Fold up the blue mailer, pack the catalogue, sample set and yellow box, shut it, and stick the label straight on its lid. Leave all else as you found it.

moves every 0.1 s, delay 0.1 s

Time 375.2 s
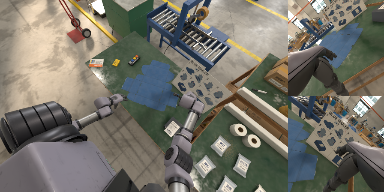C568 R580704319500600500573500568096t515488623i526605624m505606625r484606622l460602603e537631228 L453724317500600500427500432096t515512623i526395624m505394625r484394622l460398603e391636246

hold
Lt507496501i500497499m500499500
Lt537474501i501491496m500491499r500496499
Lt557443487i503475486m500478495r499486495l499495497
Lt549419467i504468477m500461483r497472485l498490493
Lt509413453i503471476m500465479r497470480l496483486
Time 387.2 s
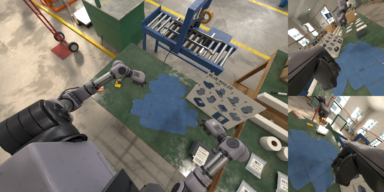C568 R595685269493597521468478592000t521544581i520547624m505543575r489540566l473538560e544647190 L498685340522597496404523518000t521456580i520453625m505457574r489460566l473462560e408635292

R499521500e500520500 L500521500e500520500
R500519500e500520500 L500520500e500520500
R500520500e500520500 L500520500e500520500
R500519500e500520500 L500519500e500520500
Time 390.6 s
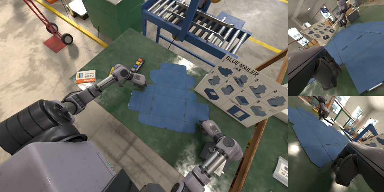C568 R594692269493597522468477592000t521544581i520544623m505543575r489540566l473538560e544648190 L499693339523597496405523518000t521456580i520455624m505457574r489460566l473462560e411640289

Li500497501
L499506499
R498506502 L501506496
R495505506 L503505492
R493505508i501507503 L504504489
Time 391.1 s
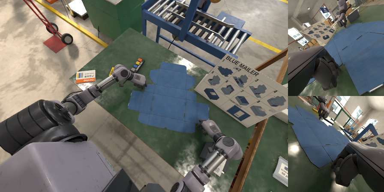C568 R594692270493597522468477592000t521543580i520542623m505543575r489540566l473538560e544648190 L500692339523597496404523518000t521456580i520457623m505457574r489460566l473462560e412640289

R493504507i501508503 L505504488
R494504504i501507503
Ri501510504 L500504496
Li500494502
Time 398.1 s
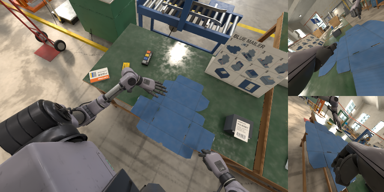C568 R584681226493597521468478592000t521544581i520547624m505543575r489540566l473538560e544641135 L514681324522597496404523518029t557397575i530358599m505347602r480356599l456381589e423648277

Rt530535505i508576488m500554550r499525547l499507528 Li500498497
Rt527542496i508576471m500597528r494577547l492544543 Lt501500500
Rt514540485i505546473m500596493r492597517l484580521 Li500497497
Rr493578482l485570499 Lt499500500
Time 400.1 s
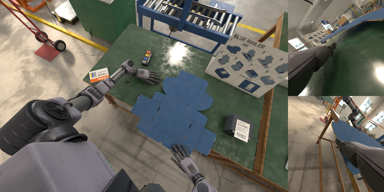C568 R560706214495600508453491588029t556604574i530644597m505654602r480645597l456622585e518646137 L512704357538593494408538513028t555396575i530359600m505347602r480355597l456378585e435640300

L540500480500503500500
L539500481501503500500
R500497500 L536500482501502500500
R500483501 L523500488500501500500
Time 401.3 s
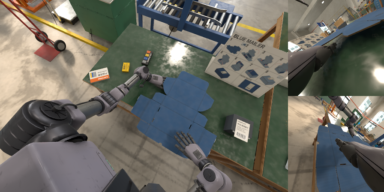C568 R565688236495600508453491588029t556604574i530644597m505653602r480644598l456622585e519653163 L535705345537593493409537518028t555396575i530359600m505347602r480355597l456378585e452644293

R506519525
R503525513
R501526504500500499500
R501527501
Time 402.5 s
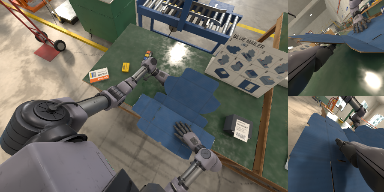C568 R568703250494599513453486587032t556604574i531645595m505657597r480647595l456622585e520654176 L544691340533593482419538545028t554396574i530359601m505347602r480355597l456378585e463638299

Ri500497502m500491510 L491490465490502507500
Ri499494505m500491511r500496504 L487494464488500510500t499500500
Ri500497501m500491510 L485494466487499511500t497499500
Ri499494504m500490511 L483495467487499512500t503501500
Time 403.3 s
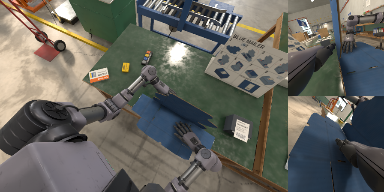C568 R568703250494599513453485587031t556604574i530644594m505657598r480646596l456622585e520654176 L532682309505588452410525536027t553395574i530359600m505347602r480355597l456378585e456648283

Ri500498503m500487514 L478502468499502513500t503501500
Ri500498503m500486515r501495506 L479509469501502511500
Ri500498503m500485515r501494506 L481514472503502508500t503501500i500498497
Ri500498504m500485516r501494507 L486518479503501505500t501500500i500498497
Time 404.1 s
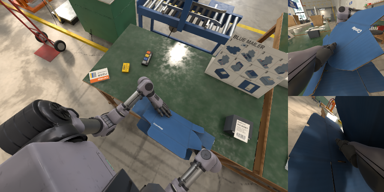C568 R568703250494599515453484587030t556604574i530644596m505655599r480645597l456621586e520654175 L519688290488587452407507536033t556396574i531353592m505343597r480355597l456378585e450653264

Ri500497504m500483516 L498507494i500502502m500506507
Li500503503m500505506
Rm500483516l500499500 Li500503503m500505506
Ri500498502m500482516r500496504l500499500 Li500503503m500506508
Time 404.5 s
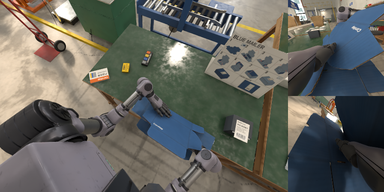C568 R568703250494599515453484587029t556604574i530643597m505654601r480644599l456621587e520654175 L519689290489587451407508535034t555396574i531353592m505343597r480355597l456378585e449653264

Rm500482517l500499500 Li500503502m500507508
Rr500496503l499503496 Li500503502m500508509
Ri500498502 Li500502501m500509510
R498510493r500497503 L497507494502504505500i500502501
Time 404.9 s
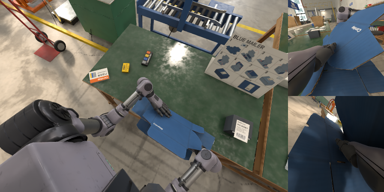C568 R568702250494599515453484587029t556604574i530642597m505654601r480644599l457617591e520654175 L519689290489587451407508535033t555396574i531353592m505343597r480355597l456378585e449653264

R498513491487500496500i500498503r501496504l499503496 L496510493503506507500i500502500
R498515489484499495500m500481517 L496510494503507509500i500501500m500509510
R497516489485499496500r501495505l499503496 L500498501i500502500
Ri499497504m500478520r501496505 L505487510501505505500i500503502m500513515
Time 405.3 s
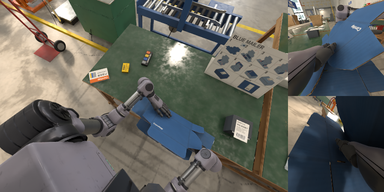C568 R568703249495599512452487587031t556604574i530645595m505657598r480645596l456619589e520654176 L519689290486587452407506537034t555396574i531352589m505342596r480355597l456378585e451653264

Ri499495505m500477521r501496505 L512486520499504500500i499504503m500512514
Ri499495506 L517490529498502495500i500502504m500509509
Ri499494507r501494507 L517497533499501493500i500502504m500504503
Ri499494507m500474524r501494507 L515503535501501493500t499499500i500502504m500497497
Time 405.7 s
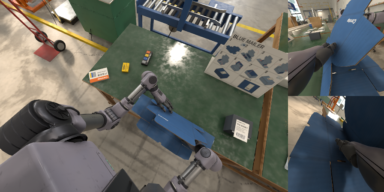C568 R568702249495599511453488587032t556604574i531645594m505658596r480647594l456620588e520654177 L525683299487586451409509540026t555396574i531356593m505354610r480355597l456378585e457650274

Rm500473525r501494508 L513510536504500493500i500502504m500492492
Ri499493507m500474524r501493508 L511515536507499493500i500501502m500492492
Ri499493508m500473524r501492509 L507522536510498494500t501500500i500499500
R496515492i499493508m500472525 L502525534512497495500i500499499
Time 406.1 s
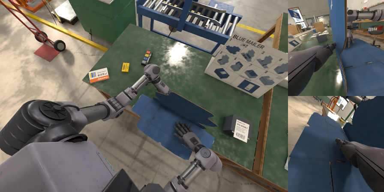C568 R568702249495599511453488587032t556604574i531645595m505657597r480647596l456620588e520654177 L532687315496589455410517541027t554395574i530358598m505349604r480355597l456378585e462645287

R495506494i499493508m500471525 L484512525509497497500
R495494495i499493508m500470525 L464497517506497499500t501501500
R500480489489498496500m500471523r501494506 L455491512505497500500
R511470480491496497500i500500499r500499501 L456490510504497499500t500500501
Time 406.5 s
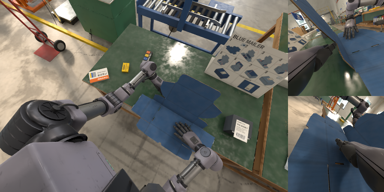C568 R567700250495599509453490587027t556604574i530641600m505653603r480642600l456620588e518654179 L529692327502594466410516540029t555396574i530357597m505347602r480355597l456378585e456644292

R527468475493495497500i501504495m500481512r500504495 L459490512504497499500
R537470475495495497500i501505494m500504497r499506494 L460490515504497499500
R542473474496495498500m500520486 L459490516505496499500
R542476472496495499500i500502498m500521485r500502498 L458492515505496499500
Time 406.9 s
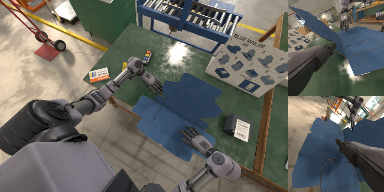C568 R577686240499600500447499585014t556604574i530641599m505626623r480643600l456620588e531653174 L508687334504596474408514536030t556396575i530357597m505347602r480355597l456378585e434643295

R541478472497495499500m500514489l500499501 L459493515505497499500
R539480476498496499500m500510491l500502497 L462492516505497499500
R524488485498498499500m500507493 L476495510
R507496495
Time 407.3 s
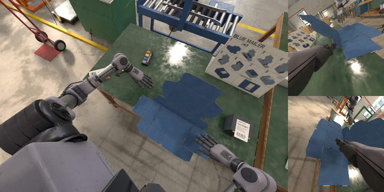C568 R594677229501600497441503581026t556604574i530643597m505648608r480644598l456619589e553646162 L492684340507598481406513533030t555396575i530357597m505347602r480355597l456378585e411633300

Rm500500499
Rm500500499
Rm500499500
Rm500499500
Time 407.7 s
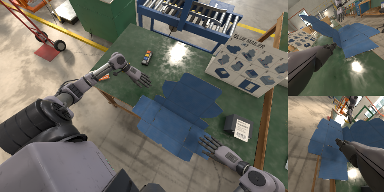C568 R598675227501600495441504580028t556604574i530643597m505651606r480645598l456620588e555645161 L488683341507598482406513532030t555396575i530357597m505347602r480355597l456378585e409632301

R500501500m500504495
R500502500
hold
hold
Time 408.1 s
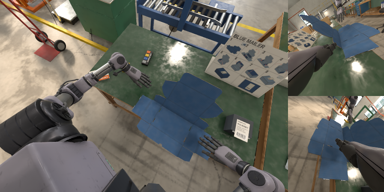C568 R598675227501600495441504580027t556604574i530643597m505650607r480645598l456620588e555645161 L488683341507598482406513532030t555396575i530357597m505347602r480355597l456378585e409632301

hold
R481508490503507501500m500499500
R462515479505514501500m500503496
R453518472506516502500
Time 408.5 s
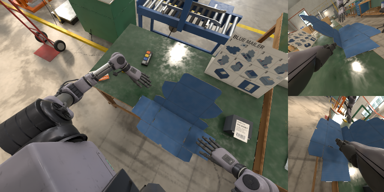C568 R592677224500600498447502585026t556604574i530643597m505648608r480645598l456620588e552645156 L488683342507598482406513532030t555396575i530357597m505347602r480355597l456378585e409632301

R453518474506516502500
R455517476506517502500
R455517476507517502500 L500500501
R454517475507516502500
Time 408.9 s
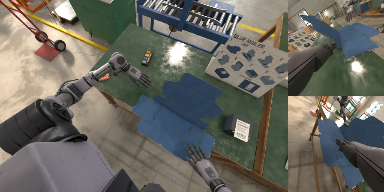C568 R572685213498600507470493595027t556604574i530643597m505650606r480645598l456620588e535639128 L488683341507598482406513532030t555396575i530357597m505347602r480355597l456378585e409632301

R457516477506515501500
R474510486503509501500
R491504495501503500500
hold
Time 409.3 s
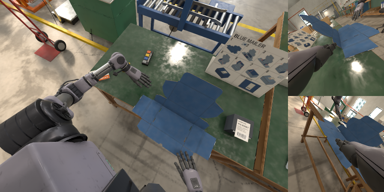C568 R557690205498599514488486598027t556604574i530643597m505650606r480645598l456620588e515630113 L488683341507598482406513532030t555396575i530357597m505347602r480355597l456378585e409632301

hold
B500499501
R500500500 B495494508
B486484520
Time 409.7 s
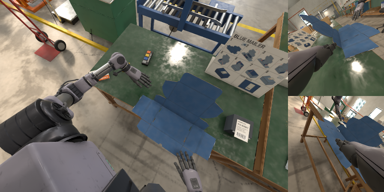C568 R558690206499599514488486598027t556604574i530643597m505650606r480645598l456620588e514630113 L488683342507598482406513532030t555396575i530357597m505347602r480355597l456378585e409632301

B477472534
B469463545
B465458551
B464455554
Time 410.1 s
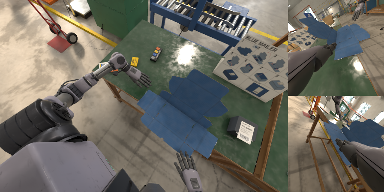C568 R558690206499599514487486598027t556604574i530643597m505650606r480645598l456620588e513630116 L488683341507598482406513532030t555396575i530357597m505347602r480355597l456378585e411632305

B465456553
B468460548
B474469538
B483480525
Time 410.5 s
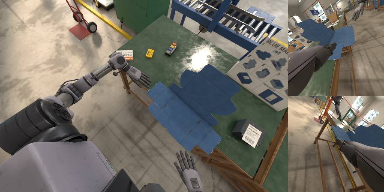C568 R558690205499599514487486598027t556604574i530643597m505650606r480645598l456620588e513630115 L488683341507598482406513532030t555396575i530357597m505347602r480355597l456378585e410631305

B493492512
hold
hold
hold
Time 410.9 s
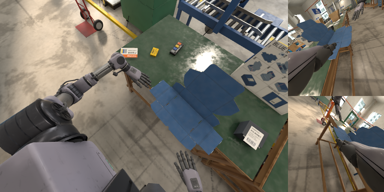C568 R558690206499599514487486598027t556604574i530643597m505650606r480645598l456620588e515630113 L488683342507598483406513532030t555396575i530357597m505347602r480355597l456378585e409632301

hold
hold
hold
hold
Lt507505502i500503504m500501501
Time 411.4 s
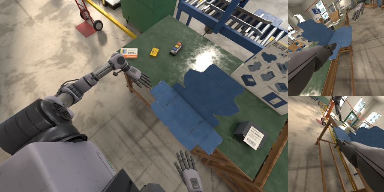C568 R558690206499599514487486598027t556604574i530643597m505650606r480645598l456620588e515630113 L488683342507598482406513532030t555396575i530357597m505347602r480355597l456378585e409632301

Lt522527516i499510510m500509508r500504504l500501501
Lt518556534i497525521m500525517r501512511l501504505
Lt488581545i496533523m500539520r503528520l503511512
Lt442590533i497525515m500530512r503529518l504518516
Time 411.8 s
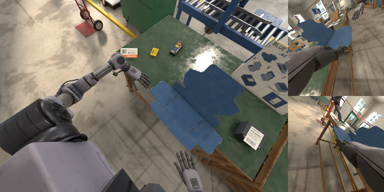C568 R558690206499599514487486598027t556604574i530643597m505650606r480645598l456620588e515630113 L488683341507598482406513532050t577434599i528374613m505365616r481364606l456380588e409632301

Lt448560516i498515507m500521506r502518509l503513511
Lt464532500r501513505
Lt486512497m500505501l501504502
L502500499t493505498
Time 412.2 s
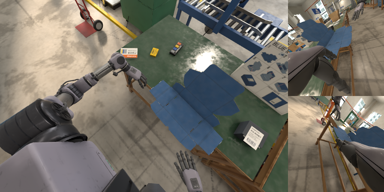C568 R558690206499599514487486598027t556604574i530643597m505650606r480645598l456620588e515630113 L488683341507598482406513532096t520509624i526398626m505393625r484391621l460395602e409632301

R499505501501499500500 L518500493501503500500
R497511502 L539500485503507500500
R498514501501498500500 L552500480504510501500
R497515501502498501500 L552500480505510501500
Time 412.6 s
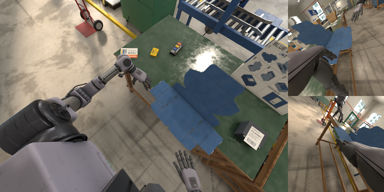C568 R557693206499599515486485598027t556604574i530643597m505650606r480645598l456620588e513631115 L499683337506599484409512539096t515512623i525399626m505394625r484394622l460398603e418638298

R497516501502498501500 L553500479505510501500
R496515501502498501500 L552500479504510501500
R497515501502498500500 L553499479504510501500
R498515501502498500500 L552499480505510501500
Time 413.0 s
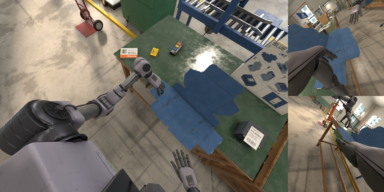C568 R555700207497598518483482597027t556604574i530643597m505650606r480645598l456620588e511634118 L522683328503599490416507553096t515512623i525399626m505394625r484394622l460398603e448646289

R498515501 L551500480505510501500
R498515502501499501500 L551500479505509500500
R499515503501498501500 L550501480504509500500
R500514504 L545505482504509501500
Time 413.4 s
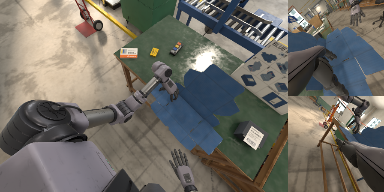C568 R554706207496598519481480596027t556604574i530643597m505650606r480645598l456620588e510637122 L542683321501600496423503564096t515512623i525399626m505394625r484394622l460398603e474643280

R500514506 L531511488503506500500
R500514506 L512519495
R499515507 L501523499501500500500
R500513509501500500500 L499522500
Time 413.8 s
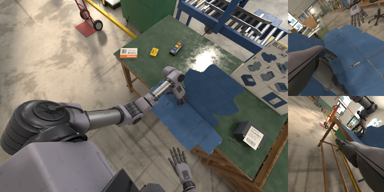C568 R554713210496598520480480596027t556604574i530643597m505650606r480645598l456620588e509640127 L555690316500600500429500571096t515512623i525399626m505394625r484394622l460398603e487638277

R503507522500499500500 L500515500
R503499539498500499500 Li500495498
R502489543496500499500 Li501495498m500500502
R501481536495500499500 Li501494498
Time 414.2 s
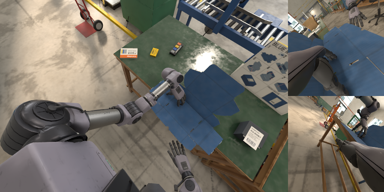C568 R555716220496598519479480596027t556604574i530643597m505650606r480645598l456620588e506646140 L556692316502600499430502571096t516513623i526398626m505394624r484394622l460398603e486638278

R502473522494500499500 Lt499500500i501494498m500501503
R502467510494500499500 Li501494498
R505463506493500498500l499503496 Lt498500500i500498499
R507463507493500498500r500501499 Li500501501m500501503
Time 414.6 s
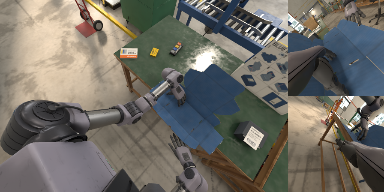C568 R556704230498600510479490597027t556604574i530643597m505650606r480644598l456620589e500650156 L556692316503600499430503571096t516513623i526392623m505393624r484394622l460398603e486638278

R509464509494500499500l499503495 Lt498499500i500502501
R512465510495500499500l499504494
R518476514499500499500l499505492 Lt497499499
R524489519504500500500l499506491 Lt496500499m500503502
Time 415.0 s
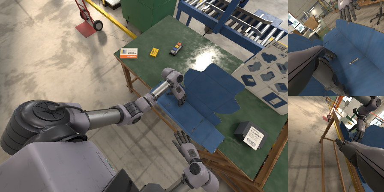C568 R560690234499600501480499598027t556604574i530643597m505650606r480645597l457618591e501652167 L557692316503600500429503570096t517512623i526394624m505391625r484394622l460398603e486638278

R526501521506500500500l499506490 Lt496499499
R526509520506500500500l499506490 Lt496497501m500505502
R516508513l499504491 Lt497495501
R507504504 Lt498494502m500506502
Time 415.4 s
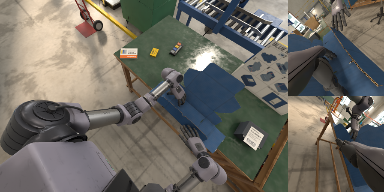C568 R571691244498600508479492597027t556604574i530643597m505650606r480645597l456622583e513654171 L557692317503600499428503570096t515512622i526394624m505391625r484394622l460398603e486638278

hold
R499501497l500500502 Lm500507502
R490495489498500500500l500499504 Lt499495501
R480488479497500500500l500498505 Lt499496501m500508503
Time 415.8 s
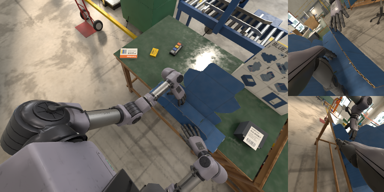C568 R571691244499600508479492597027t556604574i530643597m505650606r480645597l455624580e515654171 L557692317503600500429502570096t514511623i526394624m505391625r484394622l460398603e486638278

R480485469496500500500
R487483461496500500500 Lm500509503
R502480460498499500500l500499502
R516477462499497500500 Lt500497500m500510502
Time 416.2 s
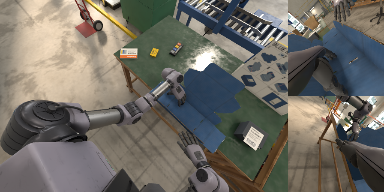C568 R565684230500600504478496598027t556604574i530643597m505650606r480645597l456622585e509653161 L557692317503600500429502570096t514511623i526394624m505391625r484394622l460398603e486638278

R524476466499496500500l500499501 Lm500511502
R524476468499496501500
R515484477500497501500l500500499 Lt500495501m500512503
R505494490
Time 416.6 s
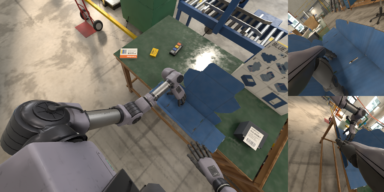C568 R575673217500600503473497596027t556604574i530643597m505650606r480645597l456621586e534641131 L557692316503600500429502570096t515512622i526394624m505392624r484394622l460398603e486638278

Lm500511503
Lm500511503
Lm500512503
Lt501496501
R498501498 Lm500513503
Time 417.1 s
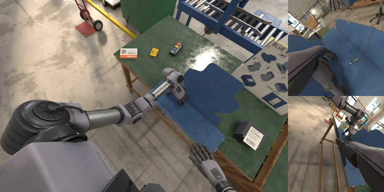C568 R576672216500600504473496596027t556604574i530643597m505650606r480645597l456622585e540636125 L557692316503600500429502570096t515511622i526394624m505392625r484394622l460398603e486638278

R497501497
hold
R498500497 Lm500513503
hold
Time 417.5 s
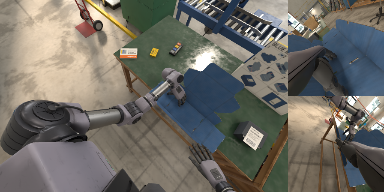C568 R575673216500600504473496596027t556604574i530643597m505650606r480645597l456622585e540636125 L557692316503600500429502570096t515511622i526394624m505392625r484394622l460398603e486638278

Lm500514503
hold
Rt502499501
Rt520482508i500498502m500501497r500499500 Lm500514503
Rt528447527i499494505m500494502l500501500 Lm500515503
Rt506410540i499491507m500488503r501495503l500502499
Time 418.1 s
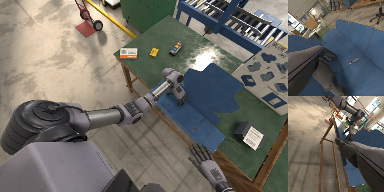C568 R575672215500600504473496596031t562600576i530643597m505650607r480645598l456622585e540636124 L557692316503600500429502571096t515511622i526394624m505392625r484394622l460398603e486638278

Rt459390531i499492505m500482501r501490504l499502497
Rt434408506m500494495r501493502 Lt501496501
Rt448448492l500502498
Rt476478489m500500497r500498500 Lm500516503
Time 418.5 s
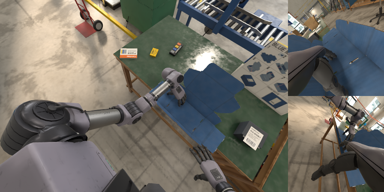C568 R575672216500600504473496596096t541484618i529633604m505633609r481635602l456623584e540636124 L557692316503600500429502571096t515511622i526394624m505393625r484394622l460398603e486638278

Rt492493495
hold
hold
hold
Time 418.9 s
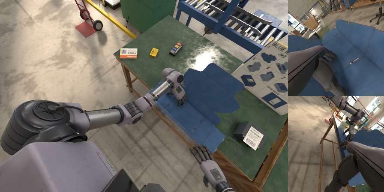C568 R575672215500600504473496596096t515463607i529633604m505633606r481633602l455625581e540636124 L557692316503600500429503571096t515511622i526394624m505393625r484394622l460398603e486638278

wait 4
Lm500516502
hold
hold
R498501499 Lm500517503
hold
hold
hold
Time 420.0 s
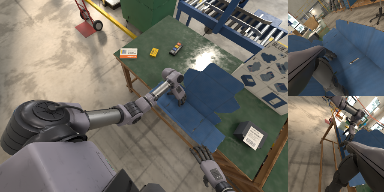C568 R575672216500600504473496596096t515463607i529633604m505633606r481633602l455625581e540636124 L557692316503600499429503571096t515512622i526394624m505393625r484394622l460398603e486638278

hold
hold
hold
Lt502496501
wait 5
Lt501495501
hold
hold
hold
Lm500518502
Ri500499501r500499500
R500500507500505505500t500501501r500498502l500498502
R502499519501513511500t500504503i500498502m500498501r500496504l501497505
R503498528502518514500t500501501i500498502m500498502r500499501l500499501 Lm500517503
R504498529502519514500t500501501i500499501m500499501r500497503l501498503
